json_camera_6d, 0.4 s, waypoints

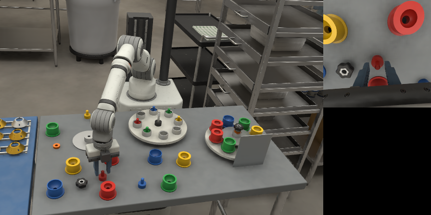R -218 234 1251, -9 85 52, 91 -14 39, 33. Base. Camera 912, 10 -85 -52
{"arm": {"position": [-0.218, 0.234, 1.251], "rotation": [-0.407, -0.511, 0.757, 0.909, -0.140, 0.393], "gripper": 0.033}, "base": [0.000, 0.000, 0.000]}

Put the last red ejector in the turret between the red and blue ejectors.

{"arm": {"position": [-0.218, 0.238, 1.254], "rotation": [-0.407, -0.510, 0.757, 0.909, -0.140, 0.394], "gripper": 0.000}, "base": [0.000, 0.000, 0.000]}
